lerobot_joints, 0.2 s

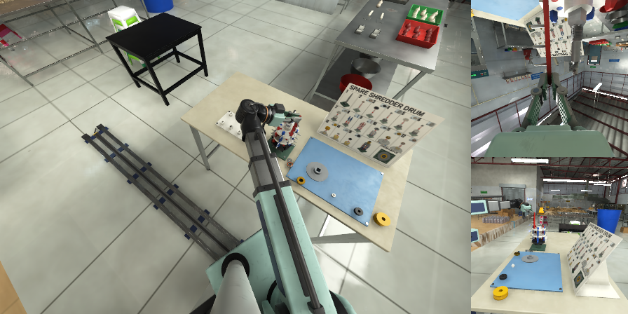R joints -71 96 71 71 -73 -94 86, 449 485 293, 89 -35 -30, 37 93 1, 7. Torso joints 668. Base. Camera -10 226 783, 26 42 -87, 85 -53 0
{"j1.pos": -70.7, "j2.pos": 95.8, "j3.pos": 70.9, "j4.pos": 70.9, "j5.pos": -72.8, "j6.pos": -93.9, "j7.pos": 86.0, "grip.pos": 7, "t1.pos": 668.4, "forward.pos": 0.0, "left.pos": 0.0, "turn_left.pos": 0.0}

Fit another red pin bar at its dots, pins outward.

{"j1.pos": -70.8, "j2.pos": 95.0, "j3.pos": 70.3, "j4.pos": 70.3, "j5.pos": -72.9, "j6.pos": -93.6, "j7.pos": 86.9, "grip.pos": 0, "t1.pos": 668.4, "forward.pos": 0.0, "left.pos": 0.0, "turn_left.pos": 0.0}
